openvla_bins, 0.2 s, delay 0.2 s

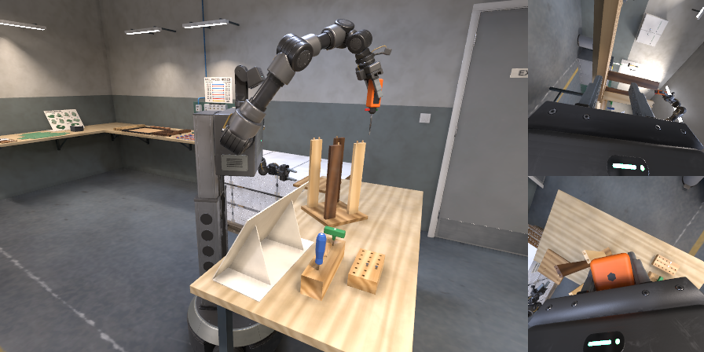R 444 -325 1151, 42 84 34, 17 30 -94, 42. L 211 -1 1990, 70 24 -67, 2 -95 -31, 48. Base. Camera 636, 1 -95 -30

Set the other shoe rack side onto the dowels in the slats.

128 128 128 128 128 128 74 131 132 132 127 121 124 111 128 128 128
